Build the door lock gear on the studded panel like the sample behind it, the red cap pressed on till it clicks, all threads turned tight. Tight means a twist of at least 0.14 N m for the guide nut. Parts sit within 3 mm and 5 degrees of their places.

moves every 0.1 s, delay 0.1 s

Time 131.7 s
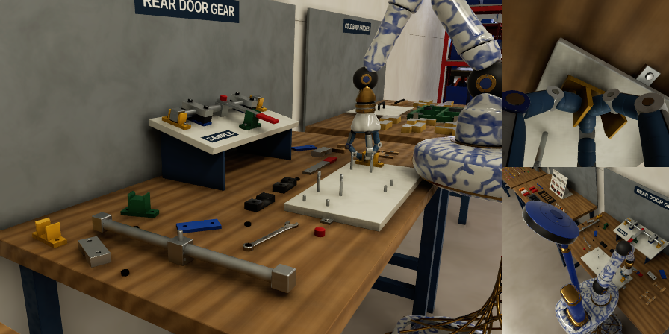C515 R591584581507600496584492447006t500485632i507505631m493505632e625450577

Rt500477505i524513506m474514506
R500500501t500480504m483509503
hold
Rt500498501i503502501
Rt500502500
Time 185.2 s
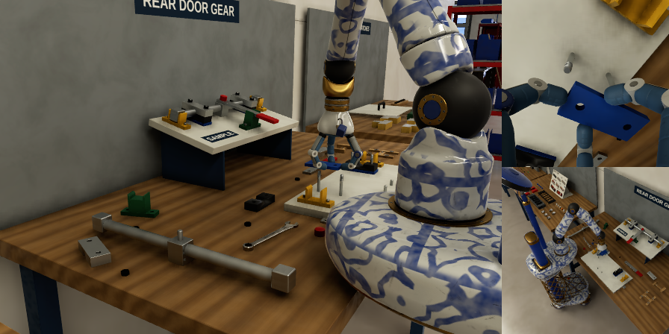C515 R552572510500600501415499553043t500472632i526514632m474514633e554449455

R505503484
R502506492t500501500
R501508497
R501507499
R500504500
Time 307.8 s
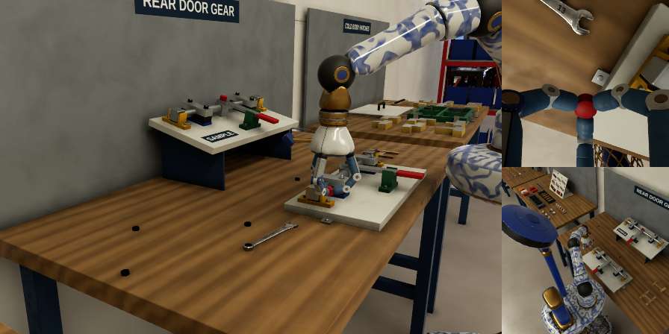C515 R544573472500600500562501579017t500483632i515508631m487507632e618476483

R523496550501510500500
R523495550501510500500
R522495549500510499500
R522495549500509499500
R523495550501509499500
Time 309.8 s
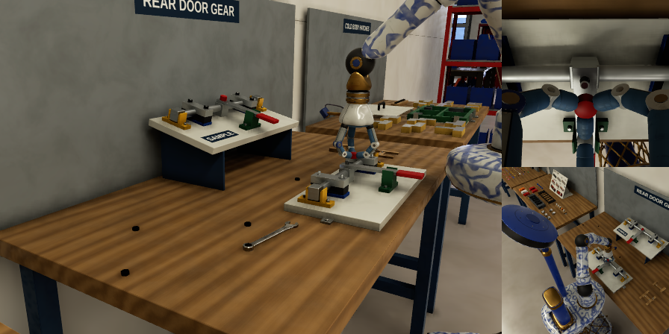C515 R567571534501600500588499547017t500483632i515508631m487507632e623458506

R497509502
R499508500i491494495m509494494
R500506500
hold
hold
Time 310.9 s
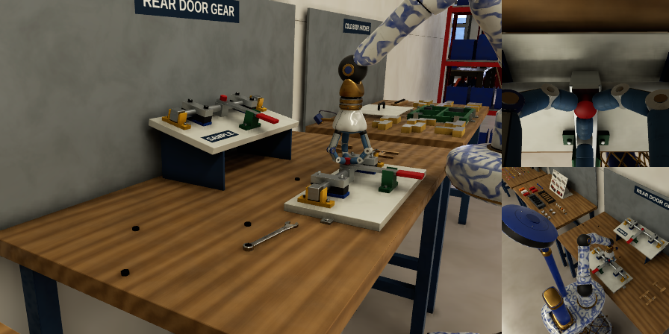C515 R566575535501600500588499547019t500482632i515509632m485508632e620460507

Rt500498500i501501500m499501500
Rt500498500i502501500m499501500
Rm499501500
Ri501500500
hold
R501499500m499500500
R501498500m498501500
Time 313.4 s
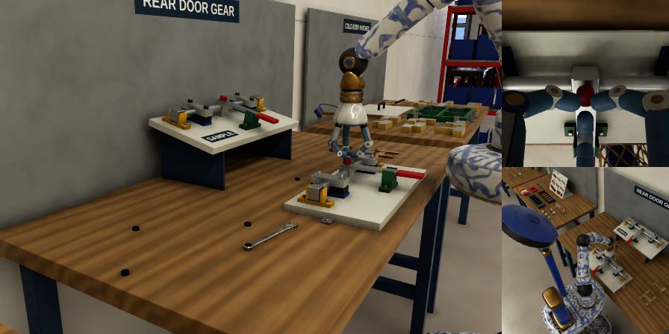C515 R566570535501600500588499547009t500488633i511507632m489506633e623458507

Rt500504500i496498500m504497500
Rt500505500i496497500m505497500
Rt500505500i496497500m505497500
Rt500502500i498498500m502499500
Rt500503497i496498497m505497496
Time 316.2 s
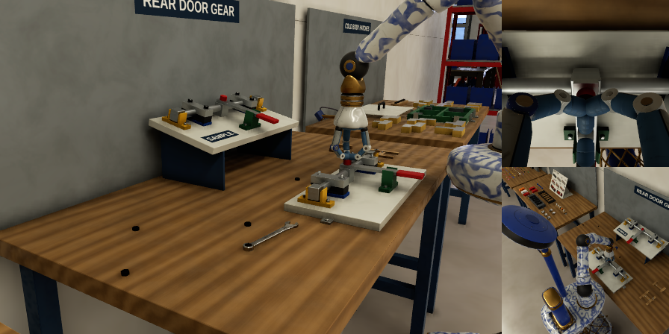C515 R566572535501600499588499547000t500495631i506504631m494504631e622459506

R503486510500499500500t500493500i503502499m497501499
R508480518500498500500t500487501i511506501m489506501
R514487531500496500500t500488502i510506502
R519498543500494500500t500493502
R522505548500493500500i503502501
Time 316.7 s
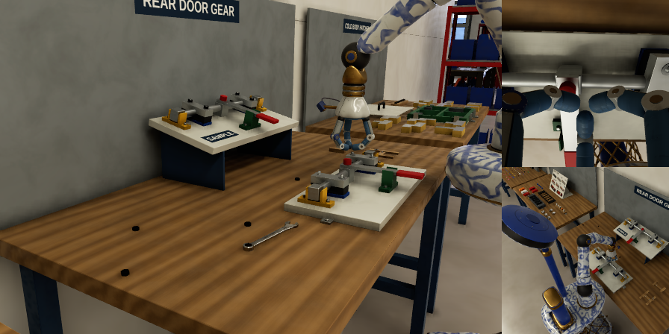C515 R570567545501600499586499551018t500482632i514508632m485508632e625455513

R523507549501493500500
R522507548501494500500
R522507548501494500500
R522507548500494500500
R522507548500493500500
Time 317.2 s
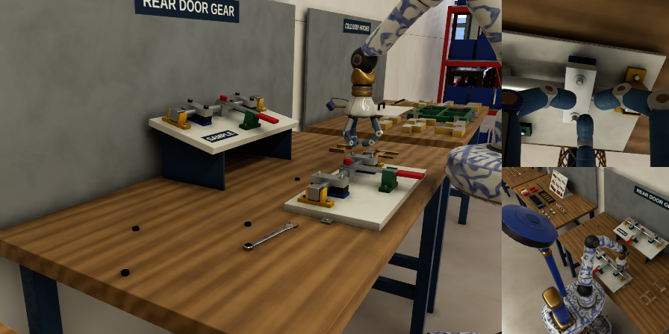C515 R582570571501600500579500561022t500481633i516509632m484509633e624454528

R522507548501493500500
R522507548501494500500
R522507548501494500500
R522508548500493500500
R522507548500493500500
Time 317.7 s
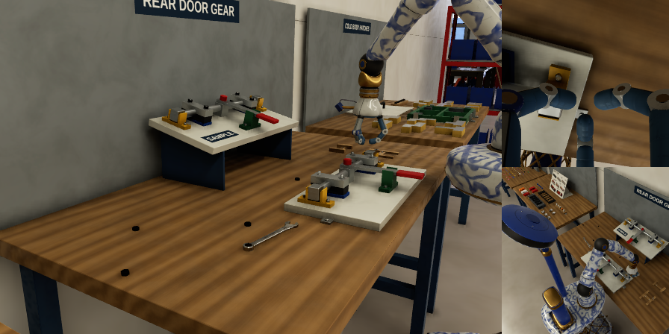C515 R595574596501600500571500570022t500481633i516509632m484509633e623458545

R522507548501494500500
R522507548501494500500
R522508548501494500500
R522507548501494500500
R521507547501493500500
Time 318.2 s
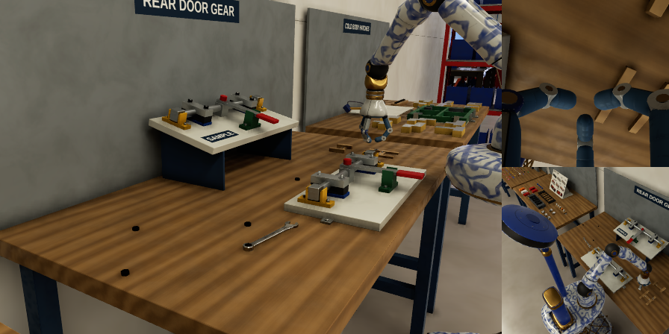C515 R606578622501600500562500578022t500481633i516509632m484509633e625466564

R521507546500493500500
R520506544500494500500e506520530
R515505533501496501500
R510503521501497501500
R505501510
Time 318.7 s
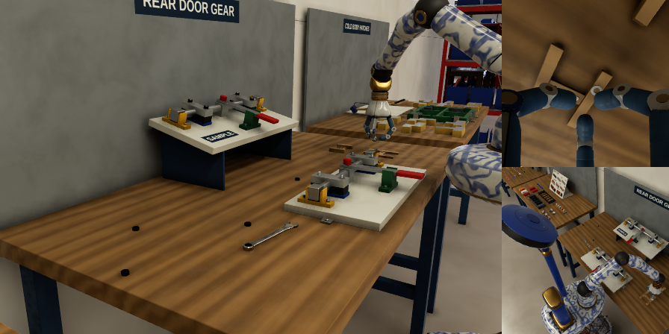C515 R616581644500600499553500585022t500481633i516509632m484509633e629474578

hold
hold
hold
hold
hold
hold
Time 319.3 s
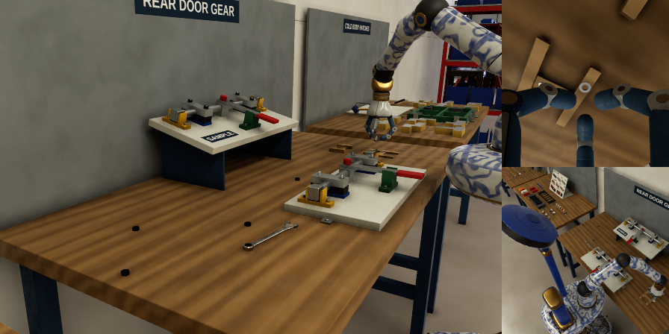C515 R617581645500600500553500585022t500481633i516509632m484509633e629474578

R500501500
R500507500
R501514500
R501517500
R501516500
R501514500
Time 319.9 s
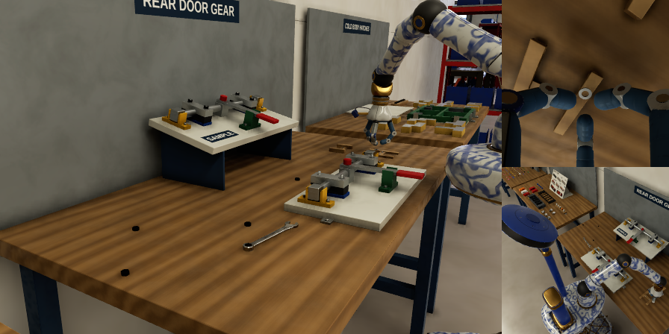C515 R617587645500600500553500585022t500481633i516509632m484509633e628478580

R501510500
R500506499
hold
R500500500
hold
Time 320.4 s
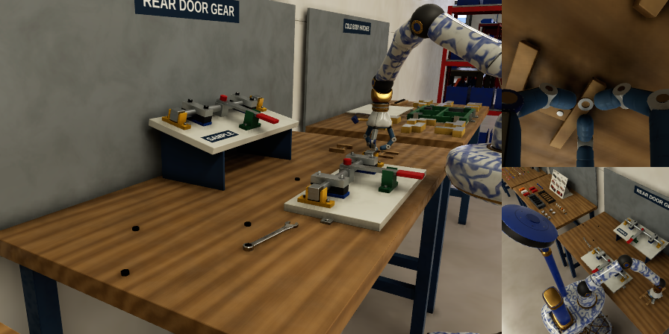C515 R618591645500600500553500585022t500481633i516509632m484509632e628479581

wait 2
Rt500506499i496498500m504498500
hold
Rt500505500i496498500m504498500
Rt500504500i496497500m504498500
Rt500504500i496497500m504498500
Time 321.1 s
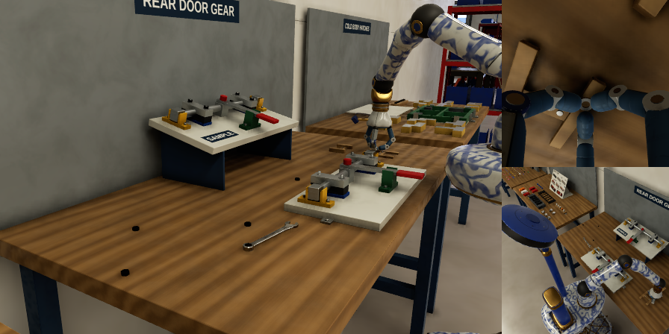C515 R618591645500600500553500585011t500488632i512507632m488507632e628479581

Rt500504500i496498500m504498500
Rt500501499i498499498m502499498
Rt500503497i495497496m505497496
hold
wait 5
R500492500
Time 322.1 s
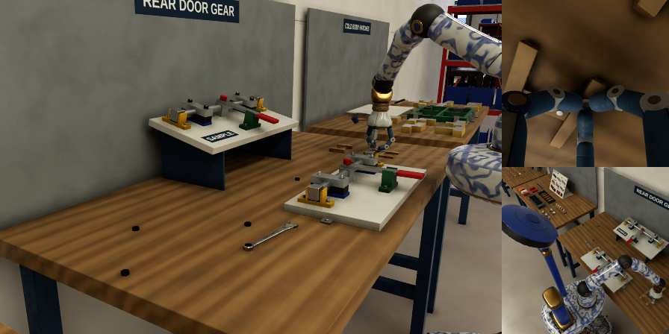C515 R618591645500600500553500585010t500488633i511507633m488507633e628479581

R500481499
R498467496
R495458491
R488465476
R480479460500500499500
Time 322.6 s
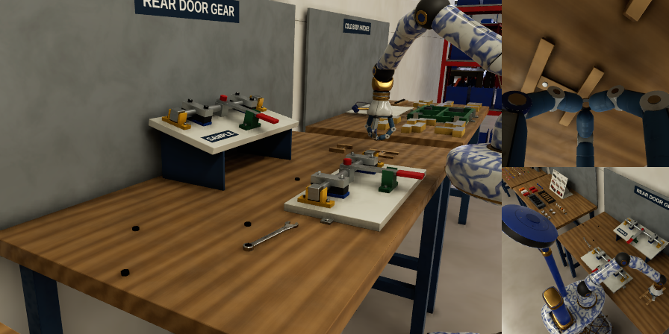C515 R616576642500600500553500585010t500488633i511507633m488507633e629469573

R475490452
R474495449
R475497449
R475497449
R475497450
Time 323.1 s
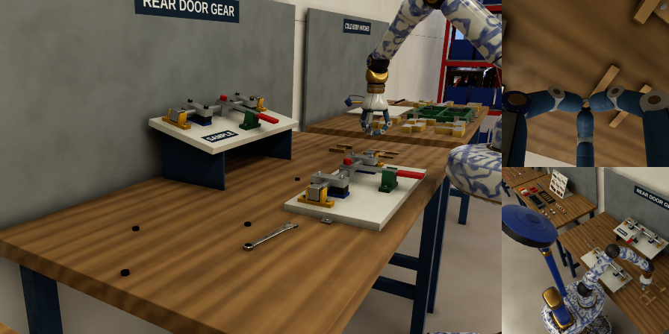C515 R603572616500600501553499585010t500488633i511507633m488507633e626459554

R474497450
R474497449
R475497449
R475497450
R474497450e498497470
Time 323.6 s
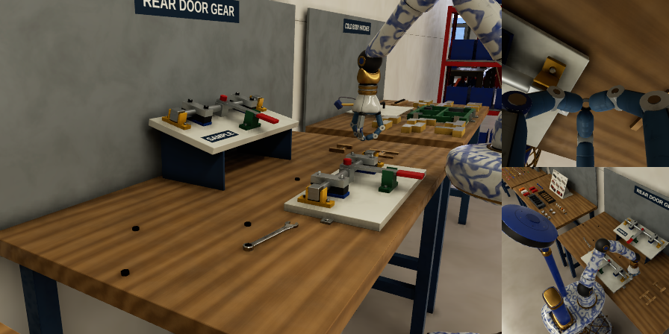C515 R589570589501600501553499585010t500488633i511507633m488507633e625454537

R474498449499500501500e498499470
R475498449e499499472
R475497450e499500474
R475497450e499501475
R475497449
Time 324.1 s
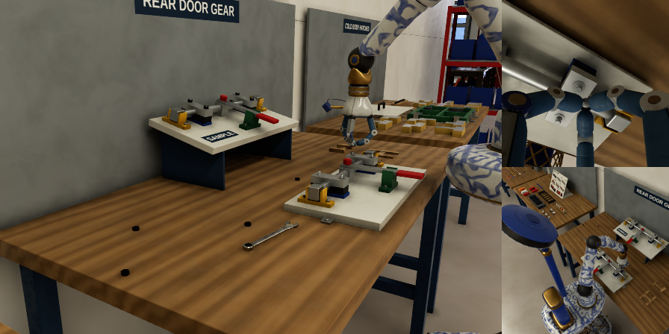C515 R575569562500600501553499585010t500488633i511507633m488507633e624454522

R475497449
R474497449
R474497449
R475497449
R475498450
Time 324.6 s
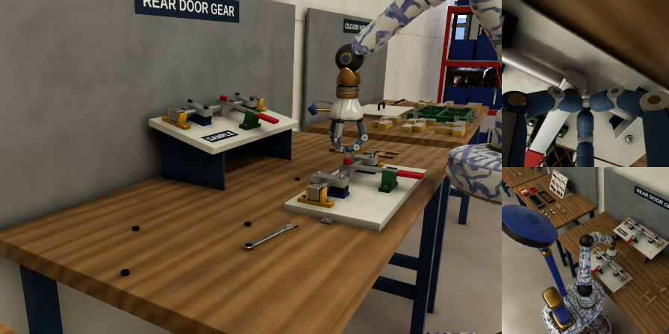C515 R561567535500600501553499585010t500488633i511507633m488507633e622458509

R476501451
R478506455
R485512470
R493516485
R498511496
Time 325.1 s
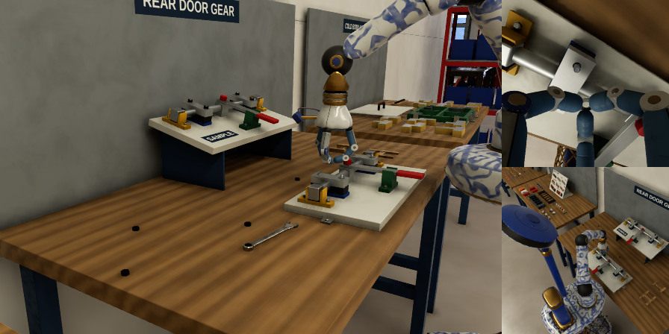C515 R550571513501600501553499585010t500488633i511507633m488507633e617466500

hold
hold
hold
hold
R490500500
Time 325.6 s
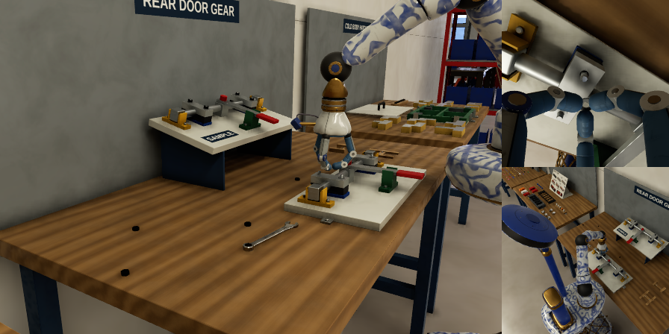C515 R550573513500600501553499585010t500488633i511507633m488507633e617466500

R482501500499500499500
R483504500
R490506499
R495506499
R498506500
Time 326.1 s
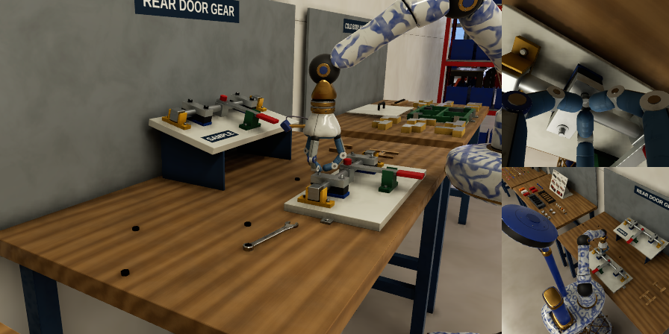C515 R543574513501600500553499585010t500488632i511507633m488507633e612472501

hold
hold
hold
R500501500t500501499i498499498m503499498
R500503500t500499500i499500500m501500500
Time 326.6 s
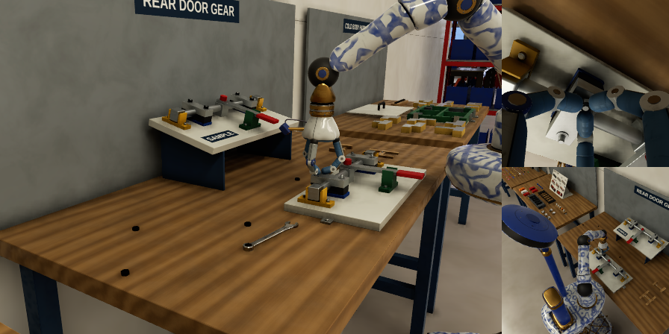C515 R543576513501600500553500585010t500488632i511507633m488507633e611472501

Ri501501500m499501500
Rt500498500i502501500m498501500
Rt500497500i503502500m497501500
R500498500t500497500i504502500m496502500
R500491500t500496500i505503500m495503500
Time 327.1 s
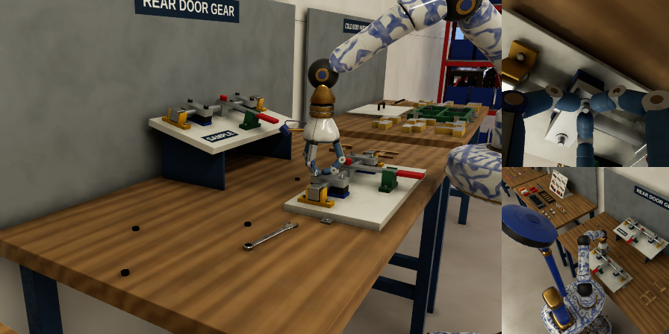C515 R543576513501600500553500585017t500484633i514508633m485508633e611472501

R500483500i503502500m497502500
R501482500t500498500i501500500m499501500
R501485500
R500492500m501500500
hold
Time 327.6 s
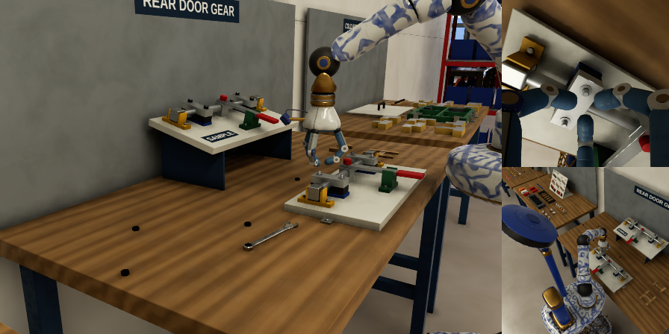C515 R543569512501600500553500585022t500482632i516509632m483510633e614469502

hold
hold
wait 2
B500501500
B500504500
B501508500
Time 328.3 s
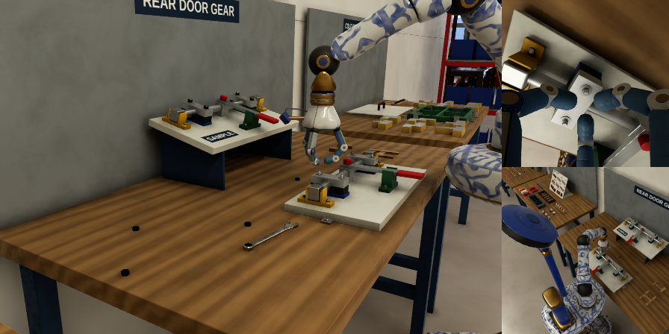C515 R543569512501600500553500585021t500482633i516509632m484510633e613469501

B501512500
B501517499
B502522499
B502526500
B502529500
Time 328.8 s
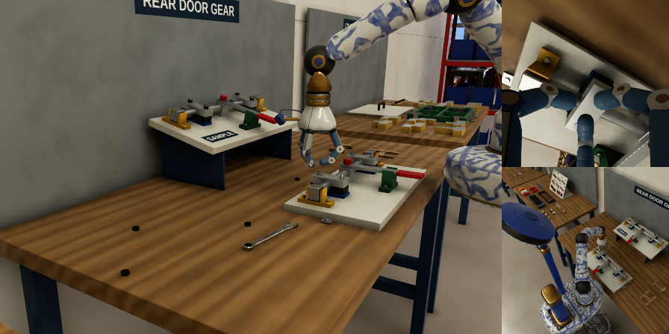C515 R537569504501600500553500585021t500482633i516509632m484510633e607469493

B502533499
B503537499
B503540499
B504543499
B504545499
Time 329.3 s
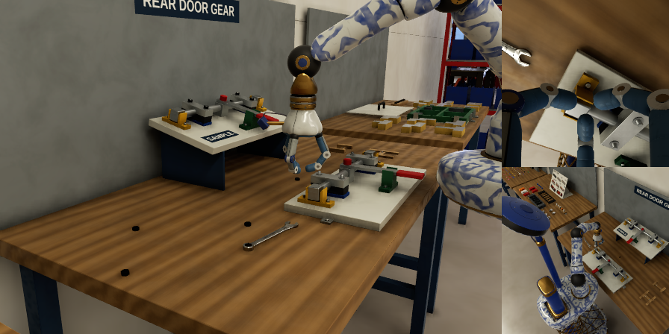C515 R525569488501600500553500585021t500482633i516509632m484510633e596469477

B504547499
B504549499
B504551499
B504552499
B504553499
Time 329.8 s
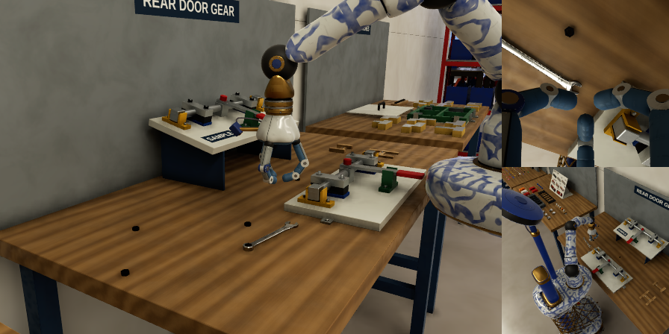C515 R511569469501600500554500584021t500482633i516509632m484510633e580469456

B504553499
B504553498
B504552498
B504551499
B504550499
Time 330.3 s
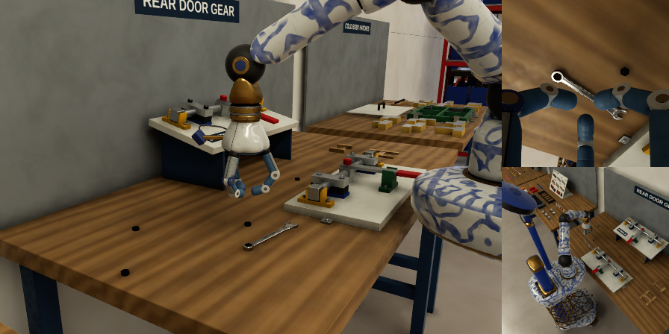C515 R494569447501600500554500584021t500482633i516509632m484510633e563469433

B504548499
B503546499
B503543499
B503541499
B503538499
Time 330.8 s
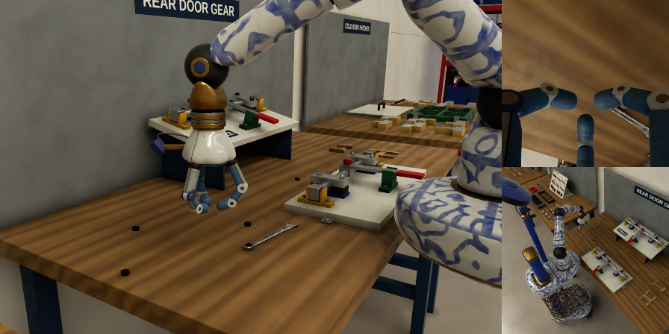C515 R479569428501600500554500584021t500482633i516509632m484510633e548469414

B503535499
B502531500
B502527500
B502522499
B502518499
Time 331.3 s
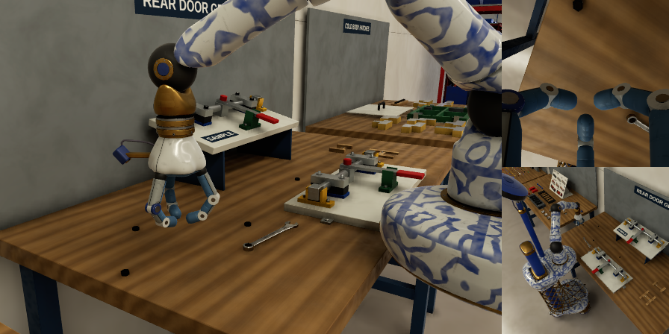C515 R469569414501600500555500584021t500482633i516509632m484510633e538469401

B501514500
B500510500
B500505500
B503502500
B510500500
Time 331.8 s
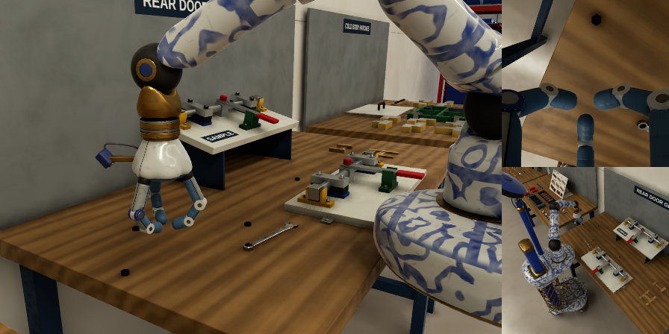C515 R465569410501600500555500584021t500482633i516509632m484510633e535469398

B518500499
B520500499
B514500500
hold
hold
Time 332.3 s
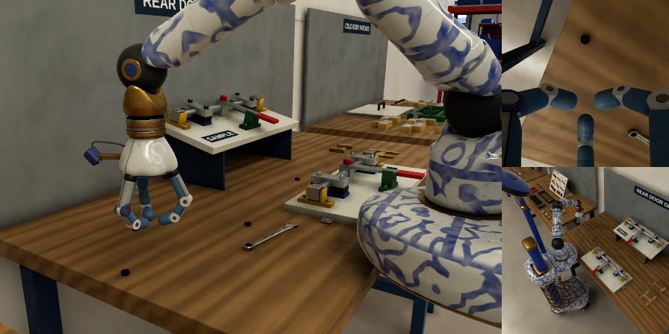C515 R458569414501600500555500584021t500482633i516509632m484510633e529469402

hold
hold
hold
hold
R506502509500490500500t500498500i501501500m499500500
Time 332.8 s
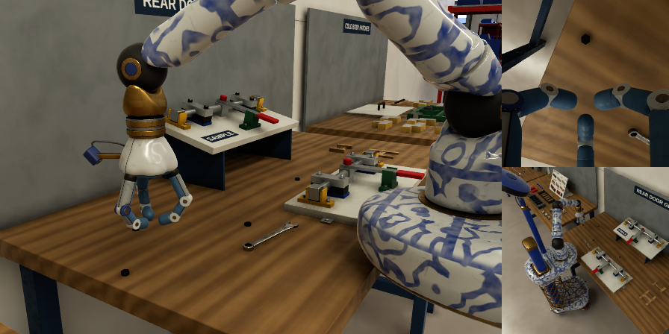C515 R459569414501600500555500584021t500482633i516509632m484510633e530469402

R513505519500479500500
R519506527500471500500
R521508531500467500500
R522508532500465500500
R522508533500465500500
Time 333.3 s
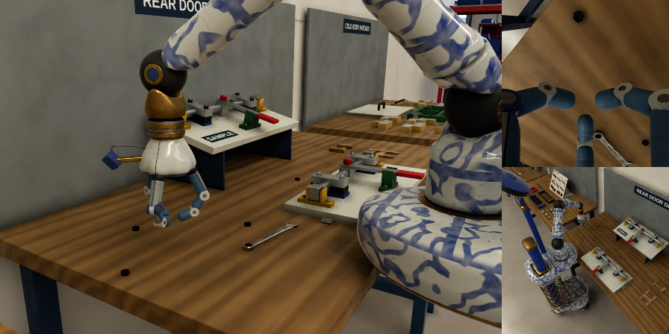C515 R467572426501600500512500599024t500480633i517510632m483510633e532463412

R523508533500465500500
R523508532500464500500
R523508532500464500500
R522508532500465500500
R522509532501465500500
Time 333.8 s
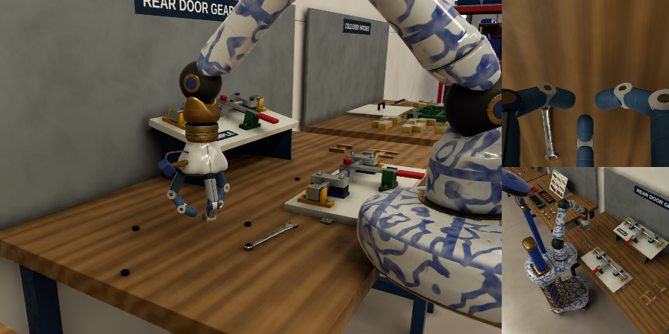C515 R480577443500600500448501585024t500480633i517510632m483510633e536458426

R522508532501464500500
R522508532500464500500
R522508532500465500500
R522508532500466500500
R521507529501468500500
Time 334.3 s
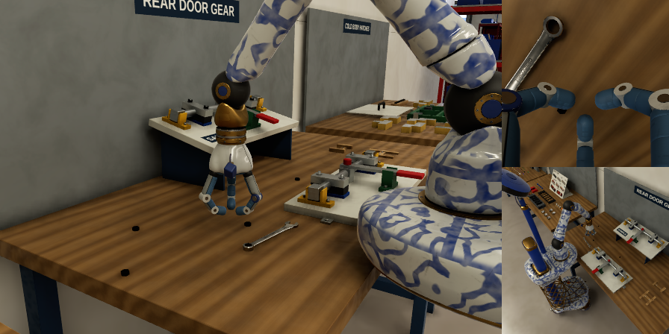C515 R493582462500600500405500530024t500480633i517510632m483510633e541456442

R515506522501475500500
R510504514500484500500
R505502507500492499500
hold
hold
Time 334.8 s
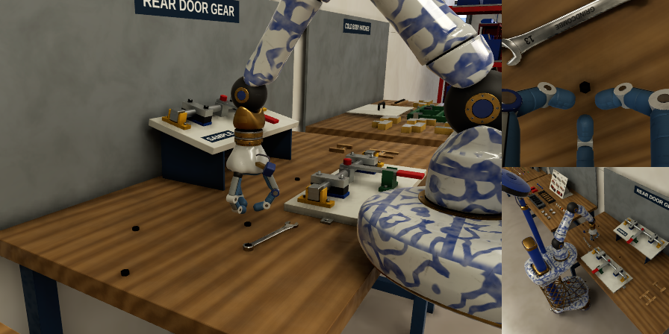C515 R498584469500600500400500503024t500480633i517510632m483510633e543457448

R500505499500511500500
R500510499500522500500
R500514500500527500500
R500515500500526501500
R501515500500518501500
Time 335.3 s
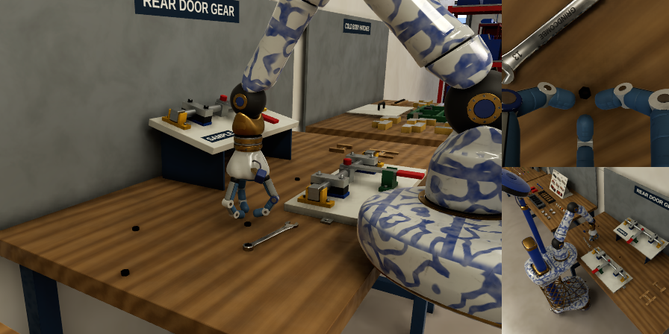C515 R498589469500600500406500533024t500480633i517510632m483510633e538460447

R501514500500508500500
R500509500
hold
hold
R500501500500500500500t500505501i496498501m504498501
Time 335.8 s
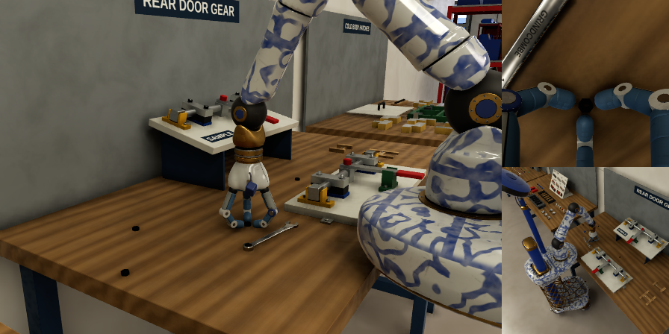C515 R498593469500600500410500544023t500480632i517510632m483509632e536462447

hold
Ri496498500m504498500
Rt500504500i496497500m505498500
Rt500504500i496497500m504498500
Rt500504500i496498500m504498500
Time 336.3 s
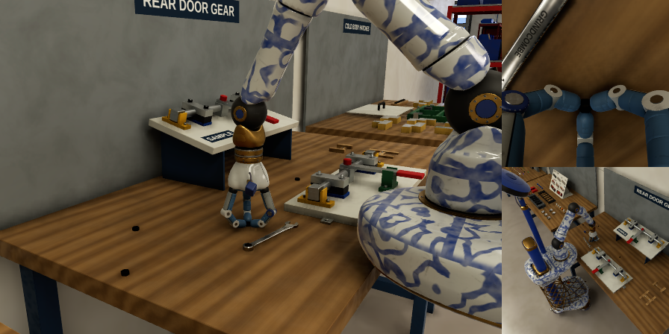C515 R498593469500600500411500545011t500487632i512507633m489506633e536462447

Rt500500499i498499499m501499499
Rt500501498i496498497m504498497
Rt500503497i493496495m507496495
Rt500504497
Rt500504498i494497496m506497496
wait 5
R500493500
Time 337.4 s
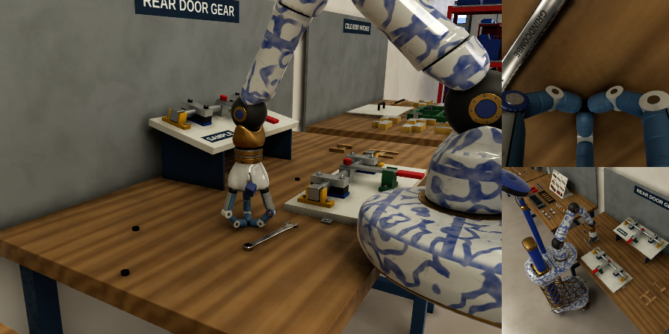C515 R498593469500600500411500545008t500487631i510506632m490505632e536462447

R501483500500499500500
R505471502500495500500
R510465506500489500500
R518472512500480500500
R524483515500473500500
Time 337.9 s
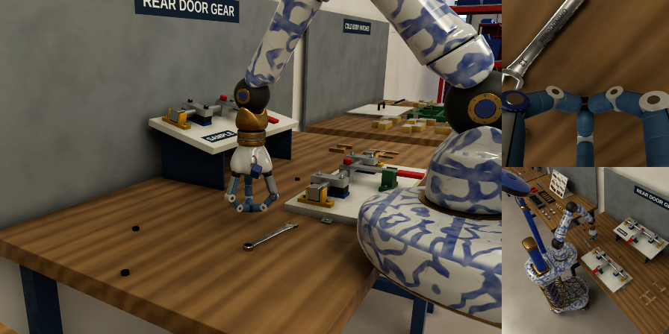C515 R501581470499600500406499534008t500487632i510506632m490506632e546453446

R527490517500470500500
R527493518501469499500
R527494518501469499500
R527495518500469499500
R528495518500469500500
